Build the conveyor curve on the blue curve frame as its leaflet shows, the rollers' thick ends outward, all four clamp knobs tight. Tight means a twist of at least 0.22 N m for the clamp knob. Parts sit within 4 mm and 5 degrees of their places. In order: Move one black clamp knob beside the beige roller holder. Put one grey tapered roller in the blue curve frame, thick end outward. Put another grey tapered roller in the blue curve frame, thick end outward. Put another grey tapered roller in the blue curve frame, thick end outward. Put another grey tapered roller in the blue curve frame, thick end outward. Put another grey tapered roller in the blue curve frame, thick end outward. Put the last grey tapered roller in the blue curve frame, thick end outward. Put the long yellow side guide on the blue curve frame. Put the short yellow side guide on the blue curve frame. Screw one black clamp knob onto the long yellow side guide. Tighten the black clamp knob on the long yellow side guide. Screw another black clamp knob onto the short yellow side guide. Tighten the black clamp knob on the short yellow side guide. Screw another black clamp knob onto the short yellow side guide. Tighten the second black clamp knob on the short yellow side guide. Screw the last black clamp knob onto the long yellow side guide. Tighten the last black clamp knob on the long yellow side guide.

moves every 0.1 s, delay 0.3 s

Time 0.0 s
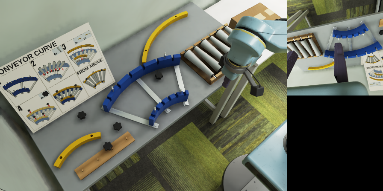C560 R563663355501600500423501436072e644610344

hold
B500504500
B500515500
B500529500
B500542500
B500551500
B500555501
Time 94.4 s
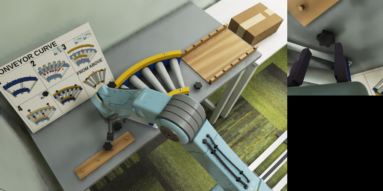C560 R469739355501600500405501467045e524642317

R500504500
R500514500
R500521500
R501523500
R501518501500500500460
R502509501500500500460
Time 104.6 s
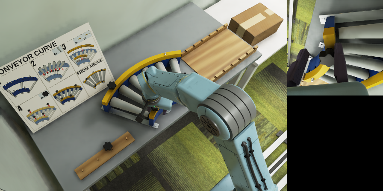C560 R507725364501600499402501521049e546625313

R526501494
R519500484
R510500479
R500500474
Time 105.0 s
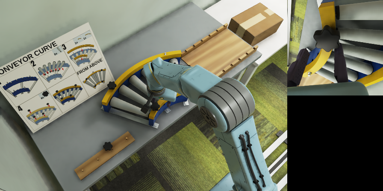C560 R511725374501600499402501521049e548626317

R490500478
R482500484
R476500494
R474500505
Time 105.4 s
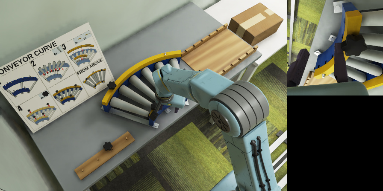C560 R518725366501600499402501522049e552622312

R479500507
R486500503
R493500505
R498500517
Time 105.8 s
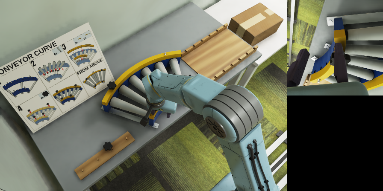C560 R510725362501600499402501521049e547623311

R500500521
R500500511
R500500502
hold
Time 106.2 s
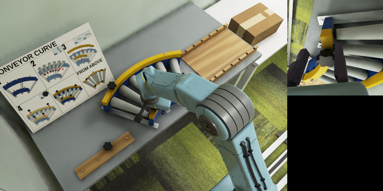C560 R506725366501600499402501521049e545626314

hold
R501500497500486500500
R502500495500475500460
R504500497500482500460
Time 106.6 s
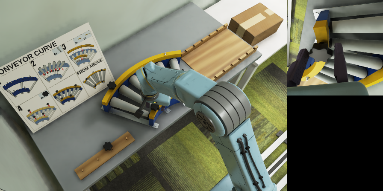C560 R506725369501600499402501521049e544627315

R504500499500493500460
R503500500500499500460
R501500500500503500467
R501500503500520500500
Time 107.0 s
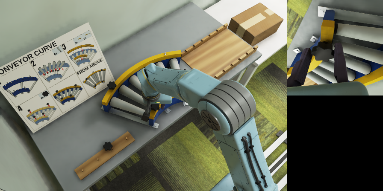C560 R507725368501600499400501497036e547626316

R501500505500537500500
R502500506500544500500
R503500505500543500500
R502500503500527500500
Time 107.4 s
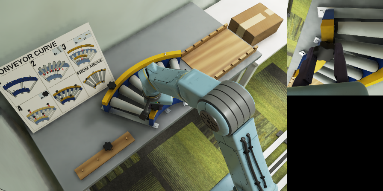C560 R508725368501600499400501509032e546626315

hold
hold
R500500500500502500513
hold
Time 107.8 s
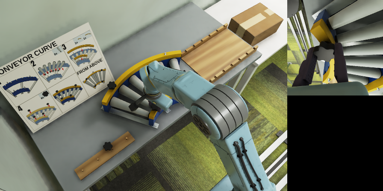C560 R508725370501600499419501559031e543627314

R500500500500502500500
hold
R500499500
R499491501
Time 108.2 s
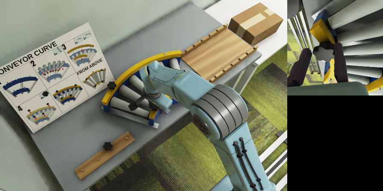C560 R508725370501600499421501561045e542627313

R496482500500498500500
R485480491500490500500
R473484480500480500500
R462497469500471500500
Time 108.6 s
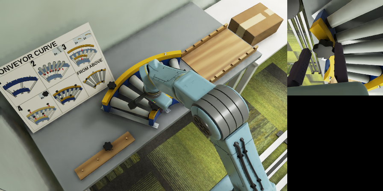C560 R508722371501600499421501561045e543626313

R456510465500466500500
R453517463500464500500
R453517462500464500500
R454517462500464500500
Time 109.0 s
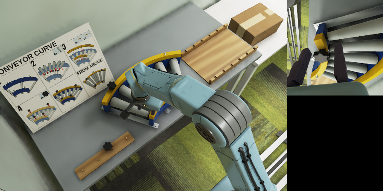C560 R498718362501600499407501538045e542625309

R453518462500464500500
R458518465500467501500
R464519470500472501500
R476519481500481500500
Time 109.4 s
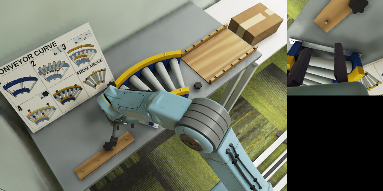C560 R475726343501600499403501476045e533629307

R488518491500491500500
R496510496500497501500
hold
hold
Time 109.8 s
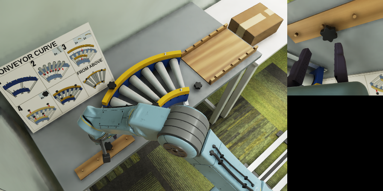C560 R462734332501600500418501443045e524636306

hold
R500510501
R501520501
R501524501
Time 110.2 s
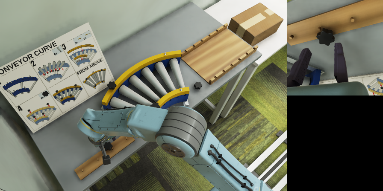C560 R461736331500600500419500442045e523638306

R501521500500501499460
R501512501500500499460
R501505501500500500460
R502500501500500501465
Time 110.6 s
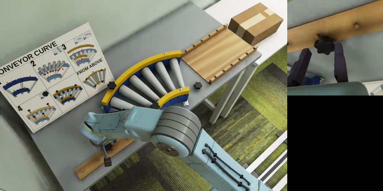C560 R461743332501600500419500442045e520641307

hold
hold
hold
hold
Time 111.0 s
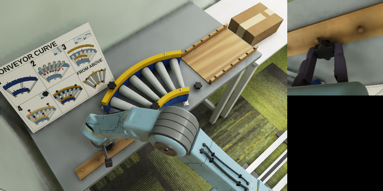C560 R462746332501600499418500442032e519642308

hold
R500490500
R501478501
R505462503500499500500
R510451507500497499500
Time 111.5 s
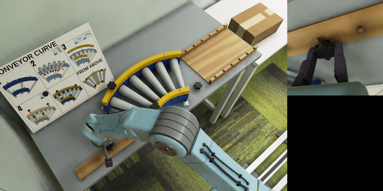C560 R462746332501600499418500442031e519642308

R520449514500493499500
R530453521500489500500
R541465527500486500500
R547477532500483500500
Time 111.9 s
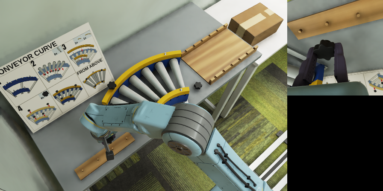C560 R465728334501600500421501439031e526635306

R550487534499482500500
R551492534499483500500
R551495535500483500500
R551495535501482500500
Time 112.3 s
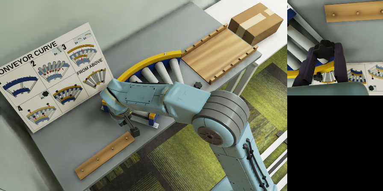C560 R484714348501600500437500423031e542625308

R552495535500482500500
R552495534500482500500
R551497535500482500500
R551499534500482499500
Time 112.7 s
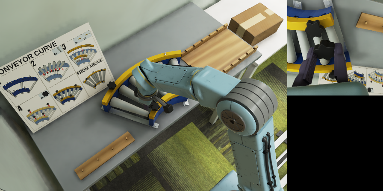C560 R506712363500600499460499408031e556621313

R549506533501483499500
R543513529501485500500
R528518518500490500500
R513518509500496500500
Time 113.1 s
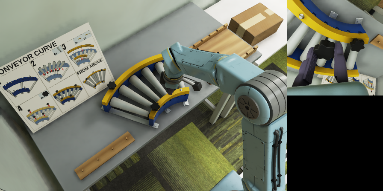C560 R526711377501600499483499401031e566620319

R504511503500499500500
hold
hold
hold
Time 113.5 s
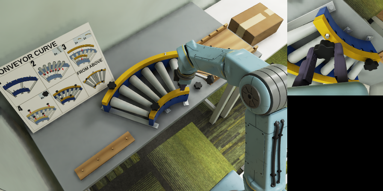C560 R539718387501600499499499400031e571623326

R499505500
R499510500
R500510500
R500506500501500500500
R500504500
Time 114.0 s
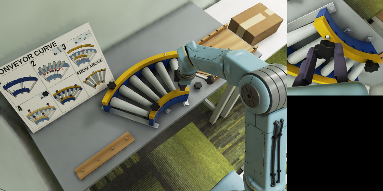C560 R539719386501600499499499400031e571623327

R500504500
hold
hold
R497501501500523500500
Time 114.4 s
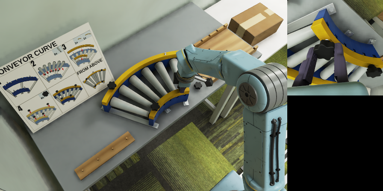C560 R539723387501600499499499400031e570624328

R494501502500547500500
R493501504500554501500
R494501505500554501500
R496501506500555501500
